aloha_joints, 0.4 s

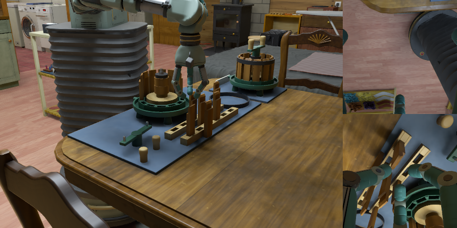R joints 103 60 -117 66 -105 92 -2, 523 -533 874, 1 0 -100, -93 37 -1, 28, tips 0 -22 147, 19 11 147, -19 11 147. L joints 119 44 -99 116 -103 111 -56, 414 197 1044, 0 0 -100, 0 -100 0, 142, tips 0 82 147, 71 -41 147, -71 -41 147. Torso joints 309. Base. Camera 664 -1477 1186, -19 91 -37, 98 20 -1
[2.071, 0.769, -1.733, 2.023, -1.797, 1.934, -0.969, 1.00, 0.000, 0.082, 0.147, 0.071, -0.041, 0.147, -0.071, -0.041, 0.147, 1.791, 1.049, -2.048, 1.154, -1.828, 1.606, -0.039, 0.19, 0.000, -0.022, 0.147, 0.019, 0.011, 0.147, -0.019, 0.011, 0.147, 0.309, 0.000, 0.000, 0.000]

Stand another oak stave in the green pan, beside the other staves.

[2.072, 0.769, -1.733, 2.023, -1.797, 1.934, -0.969, 1.00, 0.000, 0.082, 0.147, 0.071, -0.041, 0.147, -0.071, -0.041, 0.147, 1.768, 1.036, -2.041, 1.117, -1.818, 1.588, -0.038, 0.20, 0.000, -0.022, 0.147, 0.019, 0.011, 0.147, -0.019, 0.011, 0.147, 0.309, 0.000, 0.000, 0.000]
